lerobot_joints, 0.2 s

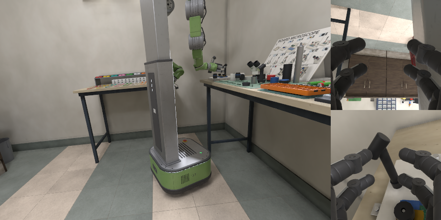R joints -51 -15 21 62 66 59 26, 501 21 914, 99 1 -14, -4 -94 -33, 31, tips 18 -24 146, 18 24 147, -18 24 146, -18 -24 146. L joints -9 -44 24 72 143 115 -126, -12 205 731, -67 8 -74, -11 -99 0, 50, tips 18 33 147, 18 -33 147, -18 -33 147, -18 33 147. Torso joints 840. Base. Camera -538 -1068 943, 38 89 -26, 91 -41 -8
{"right_j1.pos": -51.3, "right_j2.pos": -15.4, "right_j3.pos": 21.0, "right_j4.pos": 61.9, "right_j5.pos": 66.1, "right_j6.pos": 59.1, "right_j7.pos": 26.3, "right_grip.pos": 25, "right_thumb_x.pos": 18.3, "right_thumb_y.pos": -23.7, "right_thumb_z.pos": 146.4, "right_index_x.pos": 18.4, "right_index_y.pos": 23.8, "right_index_z.pos": 146.8, "right_middle_x.pos": -18.4, "right_middle_y.pos": 23.7, "right_middle_z.pos": 146.3, "right_ring_x.pos": -18.4, "right_ring_y.pos": -23.6, "right_ring_z.pos": 146.1, "left_j1.pos": -9.0, "left_j2.pos": -43.8, "left_j3.pos": 23.5, "left_j4.pos": 72.0, "left_j5.pos": 143.5, "left_j6.pos": 115.3, "left_j7.pos": -125.9, "left_grip.pos": 39, "left_thumb_x.pos": 18.4, "left_thumb_y.pos": 33.0, "left_thumb_z.pos": 146.5, "left_index_x.pos": 18.4, "left_index_y.pos": -32.8, "left_index_z.pos": 146.9, "left_middle_x.pos": -18.4, "left_middle_y.pos": -32.8, "left_middle_z.pos": 146.9, "left_ring_x.pos": -18.4, "left_ring_y.pos": 32.8, "left_ring_z.pos": 146.9, "t1.pos": 839.8, "forward.pos": 0.0, "left.pos": 0.0, "turn_left.pos": 0.0}

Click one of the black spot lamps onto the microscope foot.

{"right_j1.pos": -50.0, "right_j2.pos": -20.6, "right_j3.pos": 26.8, "right_j4.pos": 70.1, "right_j5.pos": 85.4, "right_j6.pos": 55.9, "right_j7.pos": 32.3, "right_grip.pos": 25, "right_thumb_x.pos": 18.3, "right_thumb_y.pos": -23.4, "right_thumb_z.pos": 145.8, "right_index_x.pos": 18.4, "right_index_y.pos": 23.7, "right_index_z.pos": 146.9, "right_middle_x.pos": -18.4, "right_middle_y.pos": 24.3, "right_middle_z.pos": 146.0, "right_ring_x.pos": -18.4, "right_ring_y.pos": -24.3, "right_ring_z.pos": 146.3, "left_j1.pos": -9.0, "left_j2.pos": -43.8, "left_j3.pos": 23.5, "left_j4.pos": 72.0, "left_j5.pos": 143.5, "left_j6.pos": 115.3, "left_j7.pos": -125.9, "left_grip.pos": 40, "left_thumb_x.pos": 18.4, "left_thumb_y.pos": 32.9, "left_thumb_z.pos": 146.5, "left_index_x.pos": 18.4, "left_index_y.pos": -33.1, "left_index_z.pos": 147.0, "left_middle_x.pos": -18.4, "left_middle_y.pos": -33.1, "left_middle_z.pos": 147.0, "left_ring_x.pos": -18.4, "left_ring_y.pos": 33.1, "left_ring_z.pos": 147.0, "t1.pos": 839.7, "forward.pos": 0.0, "left.pos": 0.0, "turn_left.pos": 0.0}
